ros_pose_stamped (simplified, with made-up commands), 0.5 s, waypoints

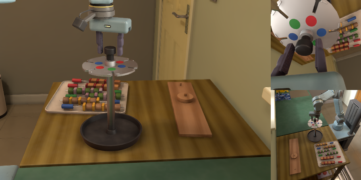R 472 176 274, 0 0 -100, -92 38 0, 46. Base. Camera 473 -604 510, 11 90 -42, 99 -11 2
pose: {position: {x: 0.4723, y: 0.1757, z: 0.2739}, orientation: {x: 0.557, y: -0.831, z: -0.001, w: 0.001}}
gripper: {position: 0.0455}
base: {forward: 0.0000, left: 0.0000, turn_left: 0.000}

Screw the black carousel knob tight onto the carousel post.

pose: {position: {x: 0.4747, y: 0.1555, z: 0.2743}, orientation: {x: 0.882, y: -0.472, z: -0.002, w: 0.003}}
base: {forward: 0.0000, left: 0.0002, turn_left: 0.000}
